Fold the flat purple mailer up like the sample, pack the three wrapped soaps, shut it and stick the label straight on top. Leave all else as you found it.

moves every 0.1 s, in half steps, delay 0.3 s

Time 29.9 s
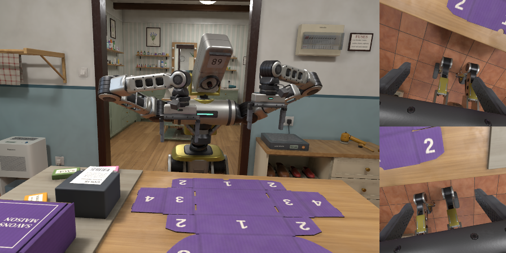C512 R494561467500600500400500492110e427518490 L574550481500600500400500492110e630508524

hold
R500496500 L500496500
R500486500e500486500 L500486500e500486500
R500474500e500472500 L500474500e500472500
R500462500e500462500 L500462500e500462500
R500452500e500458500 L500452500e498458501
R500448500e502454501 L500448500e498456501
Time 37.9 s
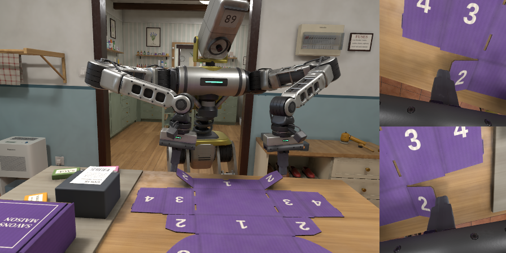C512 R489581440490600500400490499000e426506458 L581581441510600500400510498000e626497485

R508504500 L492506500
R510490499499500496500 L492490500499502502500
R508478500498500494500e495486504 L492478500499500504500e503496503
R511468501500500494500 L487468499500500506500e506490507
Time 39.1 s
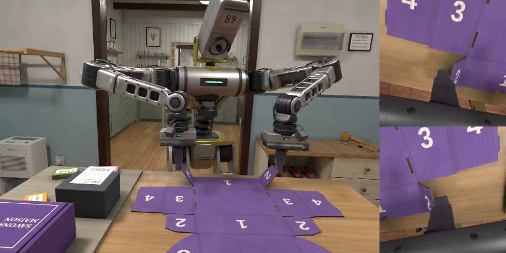C512 R498575441508600500400508499000e426505459 L572575442492600500400492499000e627496486

R517514502500498500500 L485514506
R508508514499494498500 L497510528500494500500
R510504528500488500500 L503504551500488500500e522484521
R511500534500484500500e505492496 L509500564500484500500
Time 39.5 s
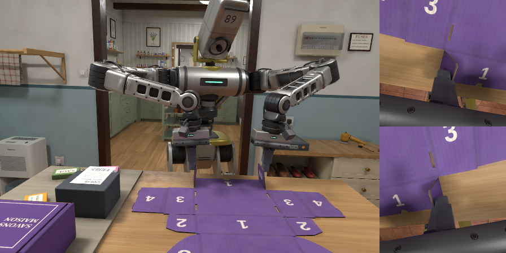C512 R507576441507600501400508499000e434506454 L564576441492600500400492499000e622496482

R509500533500482500500 L507500564500482500500
R510500530500484500500 L505500565501484502500
R510500530500486500500 L506500561501486502500
R507500519500490500500 L504500538500490500500
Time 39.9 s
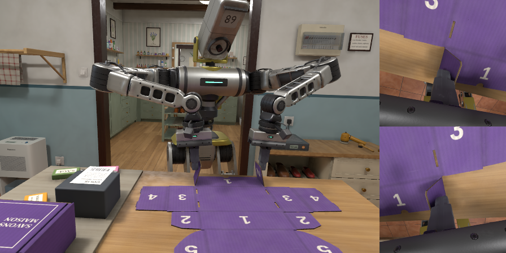C512 R509577447508600501401508488000e435505453 L565577454492600499401492488000e627493486

R502500508
hold
hold
R515508502506504469500 L480508489496504530500
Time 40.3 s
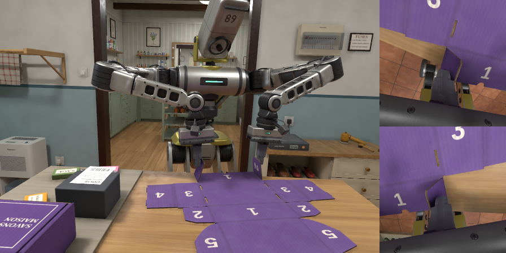C512 R510577451508600502402508481000e436505452 L566577462492600498402492481000e630493490

R530514502510506445500 L463514479492508554500
R532522502507506459500 L463522479493504541500
R532530504 L468530488
R526538503 L473536493
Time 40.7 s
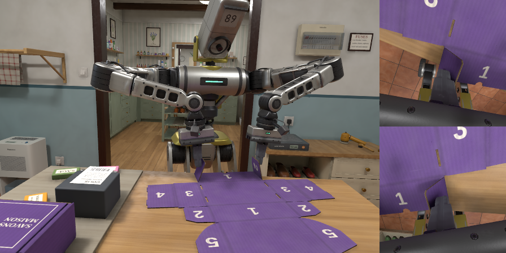C512 R513579452527596505405528484000e428510457 L562579460473596496405472484000e635499494

R518538504 L481538497
R509524502 L490524501498500501500
R502510501
L498506501
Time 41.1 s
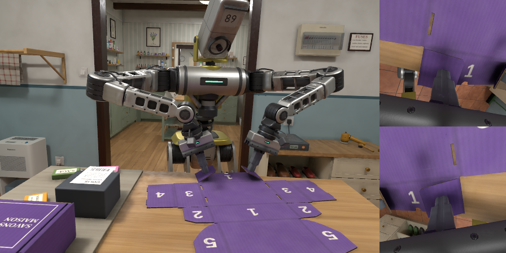C512 R519585452534594506407534485000e431515455 L556585458466594495407466485000e633504491

hold
R498498499501500502500 L504498501501500498500
R479466493499502511500 L527468499503502489500
R455434487496504524500 L555438495504506476500e507442517
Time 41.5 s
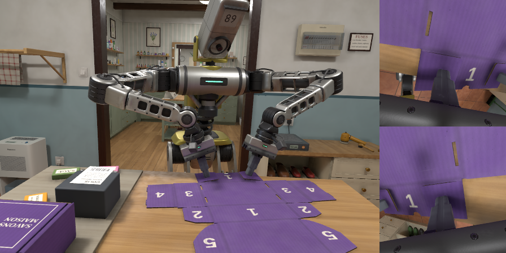C512 R519587453534594505407534485000e431515455 L556586458466594494407466485000e633504491

R430434488494504539500e498436501 L575436500505504464500e499456511
R416458481492502548500 L584456504508502454500e491444505
R429482451493500537500 L585480477507500463500
R447502419498500523500 L575498440503500474500
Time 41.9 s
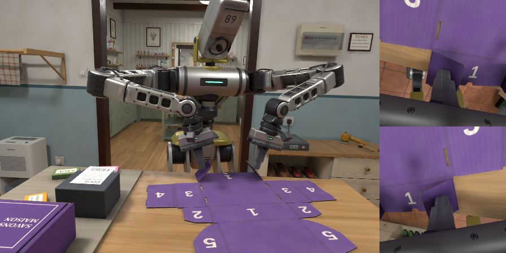C512 R510577451518598503403518486000e430507456 L566577458482598497403481487000e634497493

R466510399499500513500 L560510415502500485500
R483512393500500508500 L548512402502500491500
R491510391500500506500 L540512396501500496500
R493512390497500505500 L538512394501500496500e457520458
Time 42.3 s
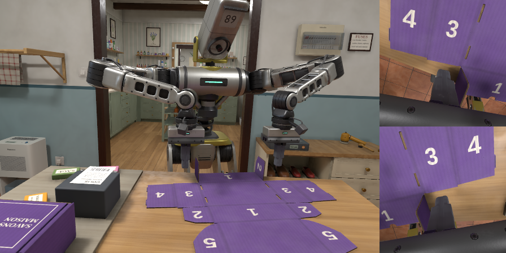C512 R498576433498600500401498486000e432504455 L583576445503600500401503486000e631493491

R491512391497500505500e550506478 L538512396498500494500e453522457
R491514391497500505500e558508478 L538514396498500494500e447528456
R494526400497500505500 L534526406498500494500
R494536417 L528536420
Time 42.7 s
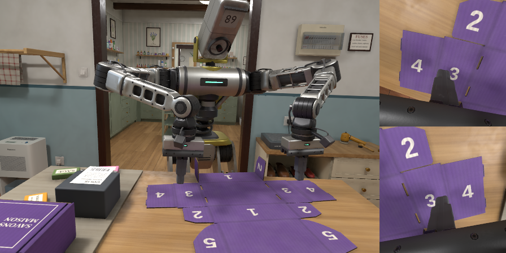C512 R496578412494600500401494486000e441506450 L590578425506600501401506486000e622498482

R497526451 L517526454
R500510484498500501500 L506510484499500498500
R502500499
L500500500
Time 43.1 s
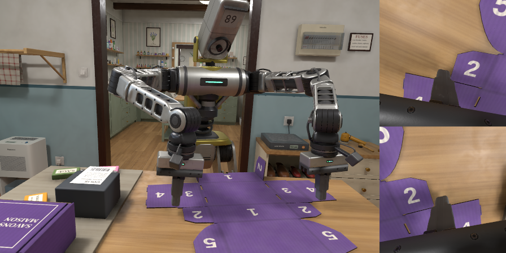C512 R495584395492600500401492487000e452510447 L596584409508600502401508486000e611506474

R502504499 L500502500
R506518498 L497516497
R510530499 L493530496
R515524500 L489526497
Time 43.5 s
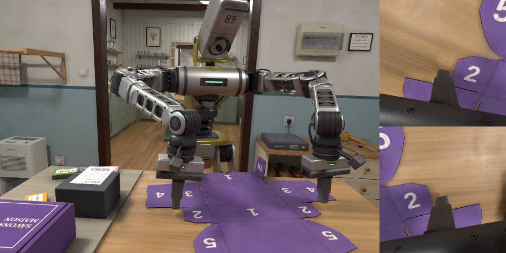C512 R495584395492600499401491487000e453510447 L596584409509600501401509486000e611507474

R515510500 L487512499
R511502501 L487502499
R509500502500498500500 L491498498
R506494500501498502500 L496492499499500498500
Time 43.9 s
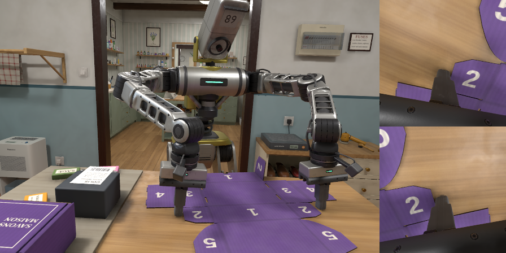C512 R498588395491600499401491487000e456513446 L594588408509600501401509486000e608510473

R506486500499500504500 L494486500499500496500
R506480500500500506500 L492482500501500496500
R509476502499500504500 L491476498501500496500
R513470503 L487472497500500500500
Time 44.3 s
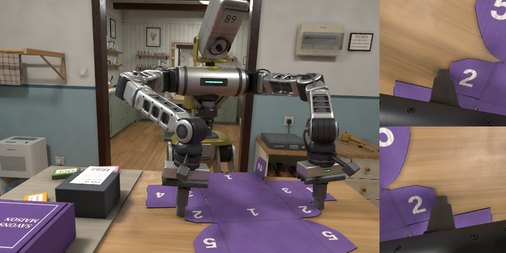C512 R498587395489599499402489486000e457512446 L593587408511599501402511486000e608509472

R518464504500500494500 L483466498499500504500
R524462504 L477464498
R522472504 L479472498499502504500
R496510501501498496500 L502508501500502506500
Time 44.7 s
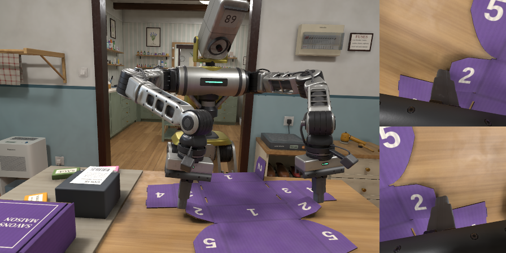C512 R500581395488599498402488487000e458509446 L592581408512599502402512486000e607505472

R470548496 L530548504500500506500
R472558495501500496500 L528558505
R487540497 L513540501
R501518502 L498518499
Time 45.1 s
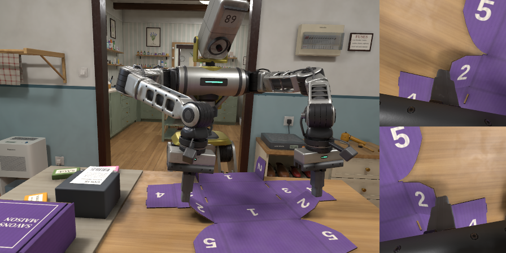C512 R498584395491600499401491486000e456510446 L593584408509600501401509486000e609506473

R507504502 L491504498
R511490501501500498500 L491490498499500502500
R508478500501500496500 L494478500499500504500
R513468501500500494500 L489468499500500506500
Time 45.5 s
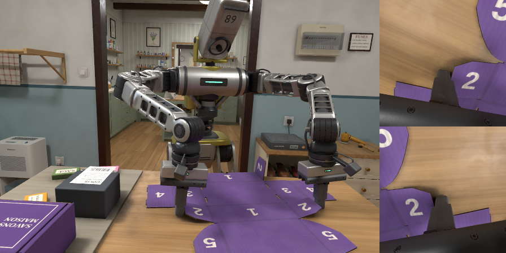C512 R498588395492600499401492486000e455513446 L593588408509600501401509486000e608510473

R518464504502500491500 L483464498500500508500
R526462505501500489500 L472462495499500513500
R536460505502500485500 L463460493498500515500
R549466505502500479500 L450466493498500521500
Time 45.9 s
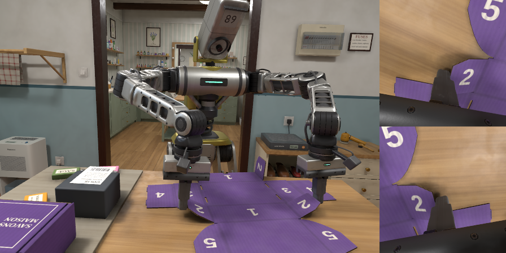C512 R501582395496600500401496486000e455511446 L591582408504600501401504486000e610507473

R556478508503500474500 L444476492495500526500
R558496509504500470500 L442496493496500530500
R554512508506500467500 L447512494496500532500
R547522506504500470500 L452522492496500530500
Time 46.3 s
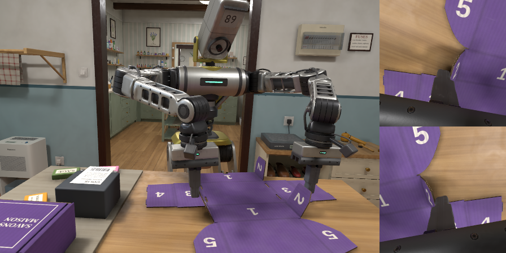C512 R512575397514599502402514486000e454510446 L579575406486599498402486486000e610505474

R543524505504500476500 L457524493496500524500
R539528506502500485500 L461528494498500515500e489520497
R535534505 L465534495
R526540505 L474540497
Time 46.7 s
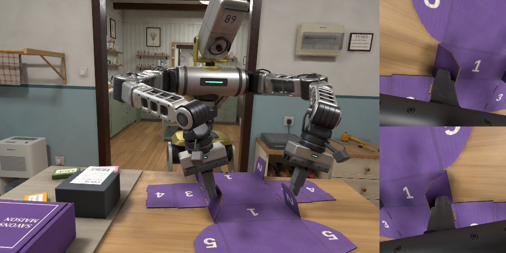C512 R521578398531595504406532487000e454516447 L570578405469595495406468487000e611511474

R518540504 L483540498
R509524502 L491526498
R502510499
hold
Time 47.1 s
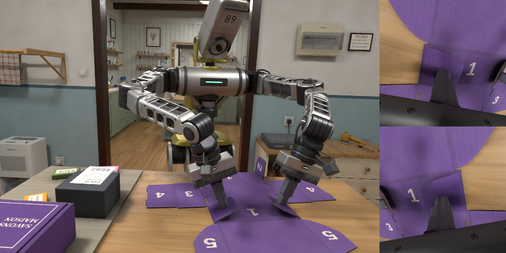C512 R527586399534594505407534487000e459520446 L564586404466594495407466487000e606516472

hold
R476466496499500513500e495464495 L526468503503500487500
R448432491497500528500 L554434508505500474500
R422430486495500541500 L580430511504500460500
R409458492494498545500 L590456519506500453500
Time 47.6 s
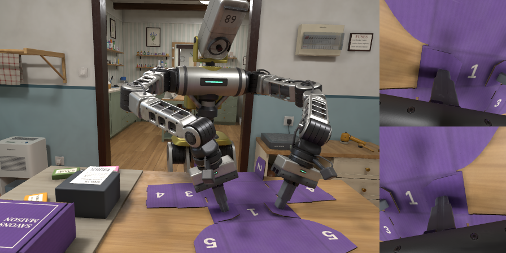C512 R527586399533594505407533487000e459518446 L564586404467594495407467487000e607514472

R398486507495500536500 L595486536507500463500
R392504529498500521500 L594504557504500478500e561468535
R392512546497500513500 L590512573501500489500
R396514553498500509500 L584514579500500494500
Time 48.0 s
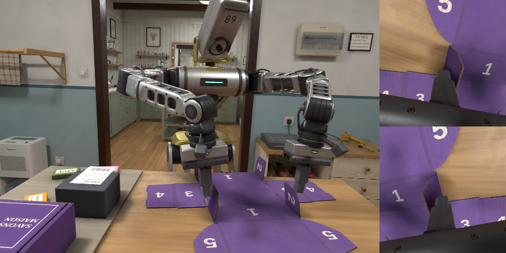C512 R507575398502600500401502486000e454507446 L584575409498600500401498486000e611502474

R399516556500500506500 L580516582502500493500
R403518553502500506500 L580518582502500493500
R410528549502500506500 L572528574502500493500
R424538541500500506500 L560538562
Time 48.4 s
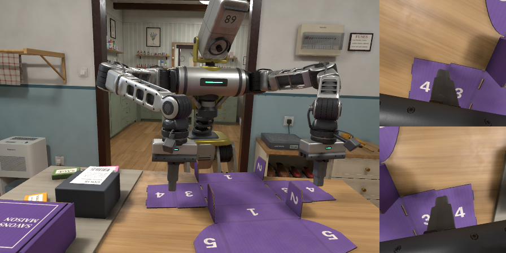C512 R487577407496600499401495486000e433506454 L601577423504600500401504486000e629498487

R455530525 L535528536501500498500
Re493496506 L511510511
L502502499
hold
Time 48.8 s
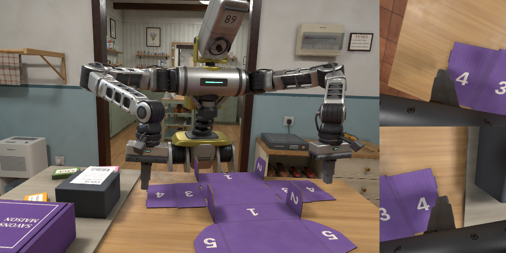C512 R469583417491600498401491486000e421508463 L615583438508600501401508486000e638500498

hold
hold
R505516503 L494516502
R510530506 L488530503
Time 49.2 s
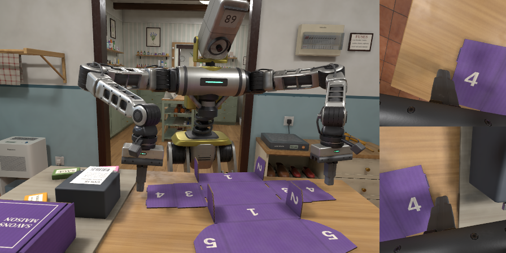C512 R469584417491600499401491486000e421507462 L616584438509600501401509486000e638500498

R512526505 L486526502
R513510503 L487510499e499514496
R511502501 L489502499e499514496
R509498502 L491498498
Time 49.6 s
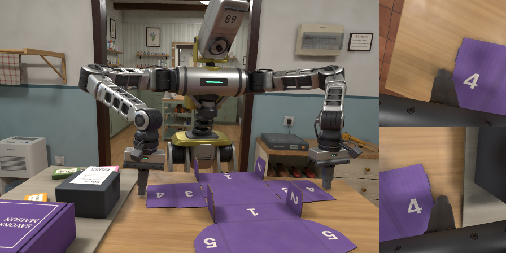C512 R471588418491600499401491486000e422508461 L614588438509600501401509486000e637501496

R504492501501500502500 L493492498499500498500
R506486500499500504500 L493484498501500496500
R508478500499500504500 L491478498501500496500
R511472501499500504500 L489472499501500496500
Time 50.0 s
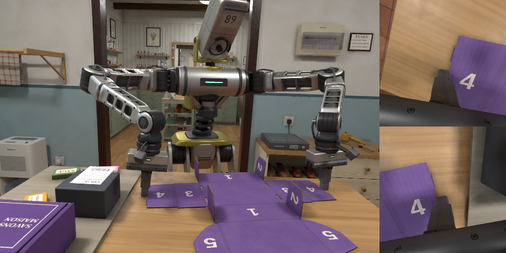C512 R471588418490599499401490486000e423508460 L613588438510600501402510486000e637503496

R515464502499498498500 L485464498500500500500
R521458502500498494500 L481458497498500507500
R528456505 L472456495
R535458505501500496500 L467458494499502504500
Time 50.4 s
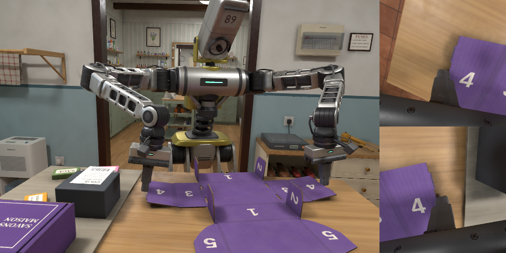C512 R472582418486599498402486486000e424506460 L612582438514599502402514485000e636500495

R532468504 L467468494
L481486497
R481536497501500496500 L517536502499500504500
R448580493500500494500 L550580507500500506500
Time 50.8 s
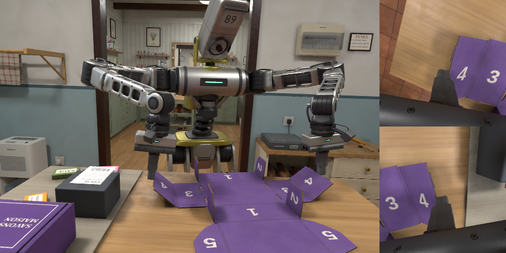C512 R478573419489599499402489486000e425503459 L606573437511599501402511486000e636496495

R459580495e481526513 L541582507e513534511
R485550498 L517552502e502520499
R502522499 L500520500e496506495
R507506502 L492506500
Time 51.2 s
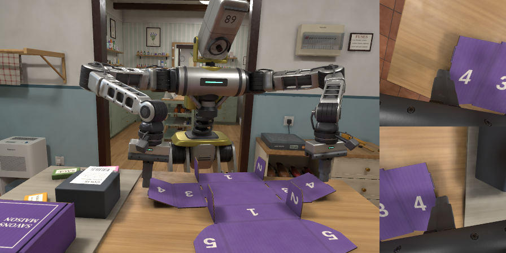C512 R471585418491600499401491486000e422508461 L613585438509600502401509486000e638502497

R509486502499500498500 L489486499499500502500
R509472502501500496500 L491472498499500504500
R513460501502500493500 L487460497498500507500
R521456502502500491500 L478456496498500509500
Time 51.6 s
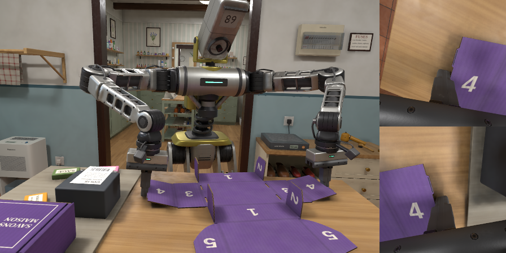C512 R472586418492600499401492486000e423508461 L612586438508600501401508486000e638502496

R533454506501500489500 L467454494499500511500
R545454506501500489500 L455454496499500511500
R558460509502500491500 L442460493498500509500
R569470510502500491500 L431472490500500508500
